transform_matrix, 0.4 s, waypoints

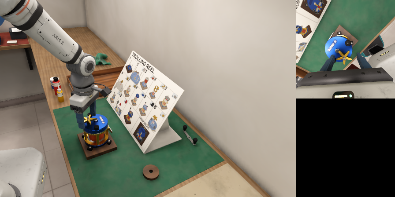R 321 261 945, 0 0 -100, -51 -86 0, 70. Base. Camera 365 -365 1450, 23 80 -55, 97 -23 7
matrix: 0.861 -0.509 0.001 0.321 -0.509 -0.861 0.004 0.261 -0.001 -0.003 -1.000 0.945; gripper: 0.070
base: 0.000 0.000 0.000

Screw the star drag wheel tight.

matrix: 0.918 0.397 -0.002 0.325 0.397 -0.918 0.003 0.262 -0.001 -0.004 -1.000 0.944
